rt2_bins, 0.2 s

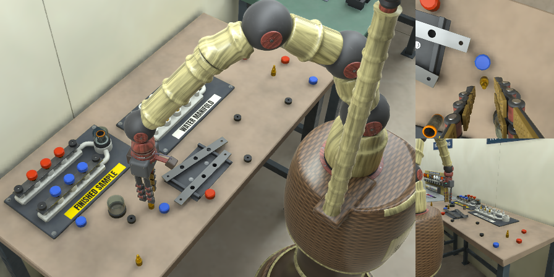R 413 453 964, -1 0 -100, -42 91 0, 30. Base. Camera -358 1042 2297, 44 -48 -76, -74 -67 0

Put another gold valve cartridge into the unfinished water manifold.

0 128 128 121 128 128 128 196 128 128 128
